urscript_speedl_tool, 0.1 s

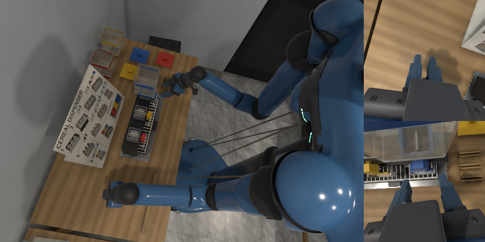R 90 979 543, -56 83 5, 8 0 100, 51. L -139 1020 37, -45 89 1, 3 0 100, 14. Base. Camera 1179, 17 92 36, 98 -18 0

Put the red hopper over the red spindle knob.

speedl(in_tool([-0.098, 0.185, -0.052, 0.55, -0.80, -1.20]), a=5) # right
rq_move(217) # right
speedl(in_tool([-0.010, -0.025, 0.011, 0.06, 0.05, 0.00]), a=5) # left
rq_move(218) # left
set_base([0.000, 0.000, 0.00])
